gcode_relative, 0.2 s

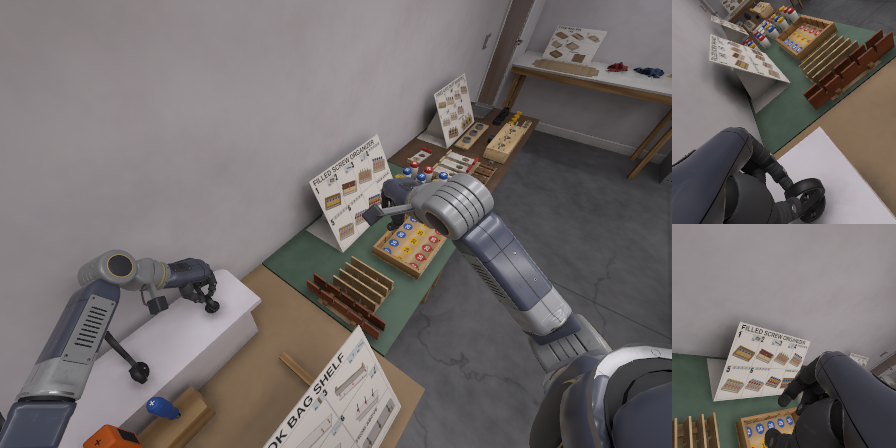R 521 -212 1285, 26 0 -97, 97 0 26, 14, tips 15 27 124, 15 67 126, 7 44 74, -10 40 66, -21 39 60. L 548 229 1071, 0 0 -100, -60 80 0, 2, tips 16 -34 124, 16 -57 125, 6 -45 63, -10 -43 56, -22 -42 51. Base. Camera 114 -15 1709, 69 -14 -71, -20 -98 0

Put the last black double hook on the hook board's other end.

T1 G91 G1 X0.0 Y0.0 Z0.0 A0.0 B0.0 C0.0 S14.1
T2 G91 G1 X-2.9 Y-2.6 Z-4.2 A0.0 B0.0 C0.0 S0.4
